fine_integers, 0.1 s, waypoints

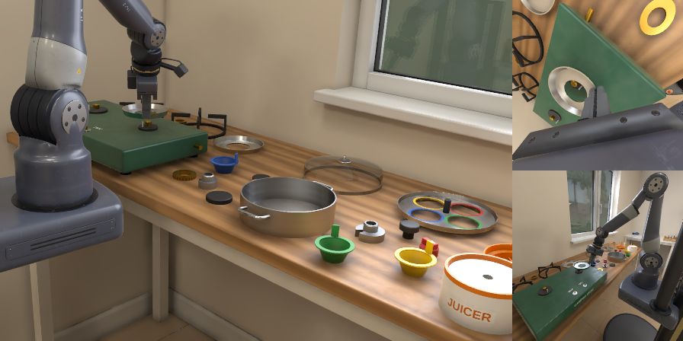R 387 184 986, 18 31 -93, -47 -81 -36, 3. Base. Camera -404 -1068 1350, 65 69 -33, 74 -67 5
38720,18358,98599,-26883,7326,-1378,274,0,0,0

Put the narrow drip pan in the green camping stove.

38288,18907,98355,-26847,7324,-1310,0,20,54,0
